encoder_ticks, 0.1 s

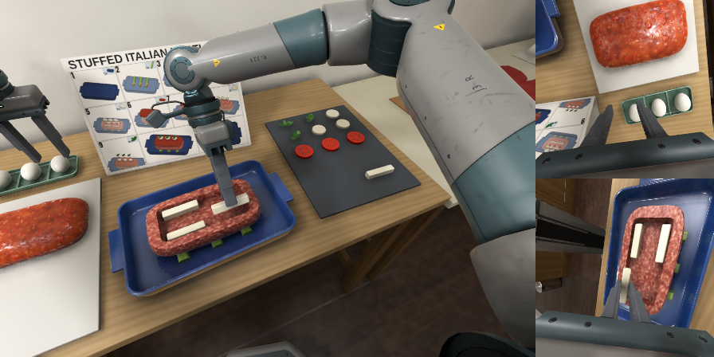R joints 100 8 -104 92 -56 89 -27, 464 25 101, -43 -13 -89, 86 25 -45, 17. L joints 106 53 -114 80 -78 81 33, 667 459 98, 0 0 -100, -17 99 0, 54. Torso joints 683. Base. Head -9 49. Camera 133 -8 544, 64 -10 -76, -15 -99 0
3187,2137,862,3099,1406,3057,1736,17,3258,2650,752,2955,1156,2973,2428,54,683,0,0,2048,1950,2611

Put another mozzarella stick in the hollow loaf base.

3159,2117,848,3083,1386,3035,1733,16,3258,2649,752,2956,1156,2972,2429,54,684,0,0,2048,1950,2611
